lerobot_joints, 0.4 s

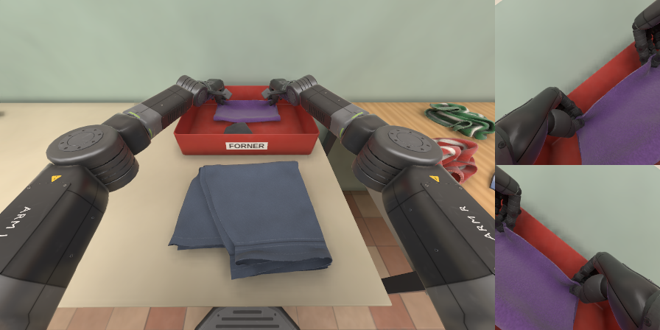R joints 102 10 -88 32 72 -25 21, 872 -100 49, 44 15 -88, 87 19 47, 0, tips 16 37 125, 21 52 126, 2 47 125, -13 47 122, -27 49 109. L joints 103 11 -91 33 72 -24 23, 871 104 48, 45 -14 -88, -86 19 -47, 0, tips 15 -41 124, 21 -52 126, 4 -49 125, -13 -47 121, -28 -49 109. Torso joints 131. Base. Head 0 34. Camera 209 0 398, 66 0 -75, 0 -100 0
{"right_j1.pos": 102.1, "right_j2.pos": 9.6, "right_j3.pos": -88.5, "right_j4.pos": 31.8, "right_j5.pos": 71.5, "right_j6.pos": -24.8, "right_j7.pos": 20.9, "right_grip.pos": 0, "right_thumb_x.pos": 15.6, "right_thumb_y.pos": 37.3, "right_thumb_z.pos": 125.1, "right_index_x.pos": 20.8, "right_index_y.pos": 51.6, "right_index_z.pos": 126.0, "right_middle_x.pos": 2.3, "right_middle_y.pos": 46.9, "right_middle_z.pos": 125.3, "right_ring_x.pos": -12.6, "right_ring_y.pos": 46.9, "right_ring_z.pos": 121.7, "right_little_x.pos": -27.2, "right_little_y.pos": 48.5, "right_little_z.pos": 109.2, "left_j1.pos": 102.7, "left_j2.pos": 10.6, "left_j3.pos": -90.9, "left_j4.pos": 33.2, "left_j5.pos": 71.8, "left_j6.pos": -24.1, "left_j7.pos": 22.7, "left_grip.pos": 0, "left_thumb_x.pos": 14.9, "left_thumb_y.pos": -40.9, "left_thumb_z.pos": 124.1, "left_index_x.pos": 21.1, "left_index_y.pos": -51.5, "left_index_z.pos": 126.0, "left_middle_x.pos": 3.6, "left_middle_y.pos": -49.1, "left_middle_z.pos": 124.7, "left_ring_x.pos": -12.5, "left_ring_y.pos": -46.8, "left_ring_z.pos": 121.2, "left_little_x.pos": -28.0, "left_little_y.pos": -48.7, "left_little_z.pos": 109.3, "t1.pos": 131.2, "forward.pos": 0.0, "left.pos": 0.0, "turn_left.pos": 0.0, "pan.pos": -0.1, "tilt.pos": 34.4}

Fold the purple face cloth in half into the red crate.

{"right_j1.pos": 101.3, "right_j2.pos": 8.2, "right_j3.pos": -87.6, "right_j4.pos": 28.5, "right_j5.pos": 71.3, "right_j6.pos": -20.2, "right_j7.pos": 19.3, "right_grip.pos": 0, "right_thumb_x.pos": 19.4, "right_thumb_y.pos": 73.4, "right_thumb_z.pos": 107.2, "right_index_x.pos": 18.8, "right_index_y.pos": 29.4, "right_index_z.pos": 115.8, "right_middle_x.pos": 5.0, "right_middle_y.pos": 37.9, "right_middle_z.pos": 119.9, "right_ring_x.pos": -12.6, "right_ring_y.pos": 47.7, "right_ring_z.pos": 121.7, "right_little_x.pos": -27.1, "right_little_y.pos": 49.2, "right_little_z.pos": 109.2, "left_j1.pos": 101.8, "left_j2.pos": 8.9, "left_j3.pos": -90.1, "left_j4.pos": 29.3, "left_j5.pos": 71.0, "left_j6.pos": -19.5, "left_j7.pos": 22.1, "left_grip.pos": 0, "left_thumb_x.pos": 19.9, "left_thumb_y.pos": -74.2, "left_thumb_z.pos": 106.4, "left_index_x.pos": 19.0, "left_index_y.pos": -29.9, "left_index_z.pos": 115.7, "left_middle_x.pos": 4.8, "left_middle_y.pos": -40.2, "left_middle_z.pos": 119.8, "left_ring_x.pos": -12.5, "left_ring_y.pos": -47.6, "left_ring_z.pos": 121.1, "left_little_x.pos": -28.0, "left_little_y.pos": -48.6, "left_little_z.pos": 109.3, "t1.pos": 131.2, "forward.pos": 0.0, "left.pos": -0.1, "turn_left.pos": 0.0, "pan.pos": -0.1, "tilt.pos": 34.4}
